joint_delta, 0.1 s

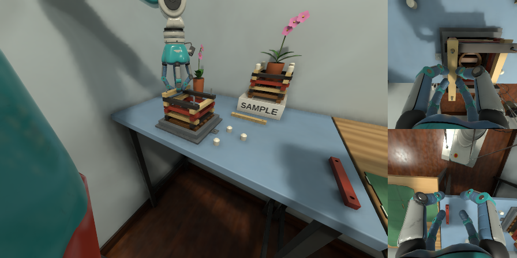R joints 110 38 -94 124 101 -66 44, 301 -59 164, 1 0 -100, 50 86 1, 44, tips 0 -28 123, 28 0 123, 0 29 123, -28 0 123. L joints 95 87 -108 109 -79 65 2, 417 419 123, 0 0 -100, 84 -55 0, 20, tips 0 17 122, 17 0 122, 0 -17 122, -17 0 122. Torso joints 433. Base. Head 45 33. Camera 139 63 245, 59 59 -54, 71 -71 0

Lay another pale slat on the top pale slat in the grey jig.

R500500500499500500499501i501500500m500500500r500500500 L509496482497502489498485t500487493i481498490m500521489r519498489
